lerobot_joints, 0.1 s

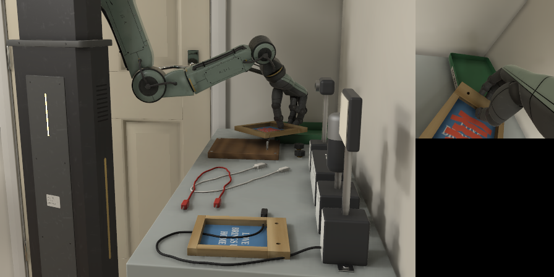R joints 63 11 102 19 -82 -31, 400 -441 67, -1 0 -100, 87 -49 -1, 29, tips 19 31 149, 31 79 150, 8 80 150, -14 51 68. Torso joints 675. Base. Camera -1142 -960 373, 87 45 -22, 46 -89 -1
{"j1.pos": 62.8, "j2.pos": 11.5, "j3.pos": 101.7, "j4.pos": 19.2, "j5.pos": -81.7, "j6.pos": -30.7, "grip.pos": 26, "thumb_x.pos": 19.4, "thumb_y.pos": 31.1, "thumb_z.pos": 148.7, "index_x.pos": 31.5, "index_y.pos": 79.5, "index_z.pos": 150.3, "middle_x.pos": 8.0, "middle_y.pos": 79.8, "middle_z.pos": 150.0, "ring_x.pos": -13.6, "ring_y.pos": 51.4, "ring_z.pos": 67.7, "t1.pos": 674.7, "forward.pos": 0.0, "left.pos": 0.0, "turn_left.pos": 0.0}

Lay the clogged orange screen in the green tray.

{"j1.pos": 60.8, "j2.pos": 17.5, "j3.pos": 92.8, "j4.pos": 25.3, "j5.pos": -83.0, "j6.pos": -41.5, "grip.pos": 13, "thumb_x.pos": 24.1, "thumb_y.pos": 69.3, "thumb_z.pos": 134.6, "index_x.pos": 28.6, "index_y.pos": 59.0, "index_z.pos": 143.9, "middle_x.pos": 7.0, "middle_y.pos": 61.3, "middle_z.pos": 142.7, "ring_x.pos": -13.6, "ring_y.pos": 50.5, "ring_z.pos": 68.2, "t1.pos": 674.8, "forward.pos": 0.0, "left.pos": 0.0, "turn_left.pos": 0.0}
